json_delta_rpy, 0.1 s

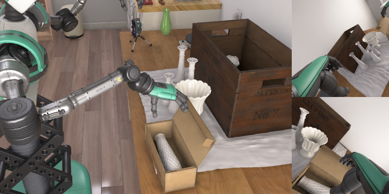R 539 -358 222, 19 2 -98, 98 2 19, 82, tips 15 -2 125, 21 94 126, 4 94 126, -12 96 122, -28 96 106. L 537 276 382, 28 -8 -96, -78 56 -27, 63, tips 15 -8 124, 21 -85 126, 4 -86 125, -12 -86 122, -28 -88 109. Camera 274 -1199 858, 18 81 -55, 98 -22 0

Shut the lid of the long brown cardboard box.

{"right": {"position": {"x": 18.3, "y": -1.0, "z": -1.8}, "grip": 0.82, "thumb": {"thumb_x": 0.0, "thumb_y": -7.1, "thumb_z": -0.9}, "index": {"index_x": 0.0, "index_y": 1.2, "index_z": -2.2}, "little": {"little_x": 0.1, "little_y": 2.2, "little_z": -0.6}}, "left": {"position": {"x": 0.0, "y": -0.1, "z": 0.0}}}
